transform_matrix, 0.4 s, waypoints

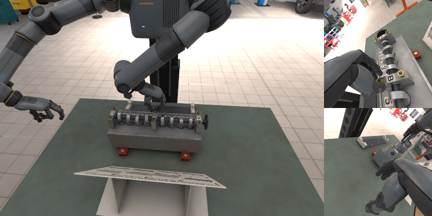R 474 -460 185, 1 0 -100, -34 94 0, 72, tips 17 2 124, 28 91 125, 6 91 125, -13 40 67. L 392 -1 194, 0 1 -100, 27 -96 -1, 18, tips 17 -30 124, 25 -64 124, 6 -64 125, -13 -40 67. Base. Camera 912 87 704, -72 -8 -69, -9 100 -2
right matrix: -0.941 -0.339 0.009 0.474 -0.339 0.941 0.001 -0.460 -0.009 -0.002 -1.000 0.185; gripper: 0.072; thumb: 0.017 0.002 0.124; index: 0.028 0.091 0.125; middle: 0.006 0.091 0.125; ring: -0.013 0.040 0.067
left matrix: 0.963 0.271 -0.004 0.392 0.271 -0.962 0.008 -0.001 -0.001 -0.008 -1.000 0.194; gripper: 0.018; thumb: 0.017 -0.030 0.124; index: 0.025 -0.064 0.124; middle: 0.006 -0.064 0.125; ring: -0.013 -0.040 0.067
base: 0.000 0.000 0.000

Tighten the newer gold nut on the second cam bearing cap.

right matrix: -0.941 -0.339 0.009 0.474 -0.339 0.941 0.001 -0.461 -0.009 -0.002 -1.000 0.185; thumb: 0.017 0.003 0.124; ring: -0.013 0.040 0.066
left matrix: 0.956 0.294 -0.004 0.391 0.294 -0.956 0.008 -0.001 -0.001 -0.008 -1.000 0.194; gripper: 0.009; thumb: 0.017 -0.036 0.124; index: 0.025 -0.060 0.124; middle: 0.006 -0.059 0.124
